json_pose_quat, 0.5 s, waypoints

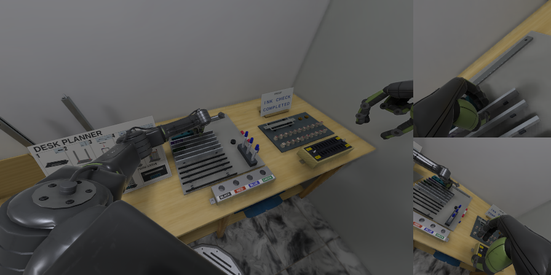R 502 -175 425, 0 0 -100, 70 71 0, 36, tips 15 21 124, 24 72 125, 6 73 125, -10 40 66, -22 39 60. L 602 372 43, -1 0 -100, -64 -77 1, 11, tips 15 -34 124, 24 -60 125, 6 -60 125, -10 -40 66, -21 -39 60. Base. Head 29 47. Camera 94 39 655, 60 33 -73, 49 -87 0
{"right": {"position": [0.502, -0.175, 0.425], "rotation": [0.000, 0.380, 0.925, 0.001], "gripper": 0.036, "thumb": [0.015, 0.021, 0.124], "index": [0.024, 0.072, 0.125], "middle": [0.006, 0.073, 0.125], "ring": [-0.010, 0.040, 0.066], "little": [-0.022, 0.039, 0.060]}, "left": {"position": [0.602, 0.372, 0.043], "rotation": [0.003, 0.941, -0.340, -0.002], "gripper": 0.011, "thumb": [0.015, -0.034, 0.124], "index": [0.024, -0.060, 0.125], "middle": [0.006, -0.060, 0.125], "ring": [-0.010, -0.040, 0.066], "little": [-0.021, -0.039, 0.060]}, "base": [0.000, 0.000, 0.000], "head": [0.511, 0.816]}

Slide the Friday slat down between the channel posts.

{"right": {"thumb": [0.015, 0.022, 0.124], "index": [0.024, 0.073, 0.125], "middle": [0.006, 0.072, 0.125], "little": [-0.021, 0.039, 0.060]}, "left": {"position": [0.602, 0.372, 0.044], "gripper": 0.000, "thumb": [0.015, -0.039, 0.124], "index": [0.024, -0.053, 0.125], "middle": [0.006, -0.052, 0.125], "little": [-0.021, -0.039, 0.059]}, "head": [0.513, 0.815]}
